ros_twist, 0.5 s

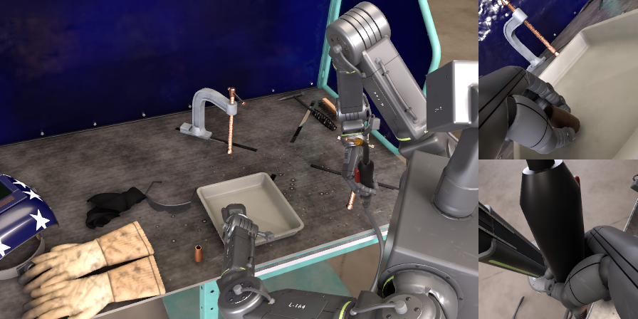R 180 -307 1120, -79 4 -62, 44 74 -51, 0, tips 13 33 103, 19 44 104, 6 47 104, -8 37 46, -18 35 43. L 502 -243 919, 16 -32 -93, -42 83 -35, 12, tips 12 -25 104, 20 -51 106, 5 -49 104, -8 -36 47, -18 -35 43. Camera 180 677 1913, 26 -74 -62, -93 -37 5

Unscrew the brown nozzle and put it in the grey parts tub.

right_twist: {linear: {x: 0.000, y: 0.000, z: 0.000}, angular: {x: 0.00, y: 0.00, z: 0.00}}
right_gripper: {position: 0.000}
right_thumb: {thumb_x: 0.000, thumb_y: 0.000, thumb_z: 0.000}
right_index: {index_x: 0.000, index_y: 0.000, index_z: 0.000}
right_middle: {middle_x: 0.000, middle_y: 0.000, middle_z: 0.000}
right_ring: {ring_x: 0.000, ring_y: 0.000, ring_z: 0.000}
right_little: {little_x: 0.000, little_y: 0.000, little_z: 0.000}
left_twist: {linear: {x: 0.000, y: 0.001, z: -0.001}, angular: {x: 0.00, y: 0.00, z: 0.00}}
left_gripper: {position: 0.000}
left_thumb: {thumb_x: 0.000, thumb_y: 0.011, thumb_z: 0.004}
left_index: {index_x: 0.002, index_y: -0.008, index_z: 0.003}
left_middle: {middle_x: 0.000, middle_y: -0.002, middle_z: 0.001}
left_ring: {ring_x: 0.000, ring_y: 0.000, ring_z: 0.000}
left_little: {little_x: 0.000, little_y: 0.000, little_z: 0.000}
